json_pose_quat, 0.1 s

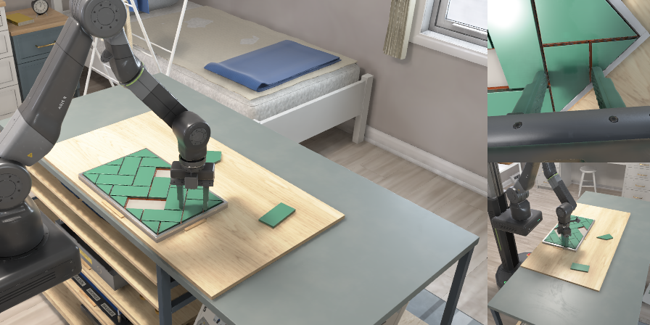R 491 -157 47, 0 0 -100, 71 -71 0, 54. Base. Camera -312 -1179 970, 59 62 -52, 73 -68 3
{"arm": {"position": [0.491, -0.157, 0.047], "rotation": [0.001, 0.924, 0.383, 0.001], "gripper": 0.054}, "base": [0.000, 0.000, 0.000]}

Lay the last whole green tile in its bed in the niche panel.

{"arm": {"position": [0.491, -0.157, 0.049], "gripper": 0.064}}
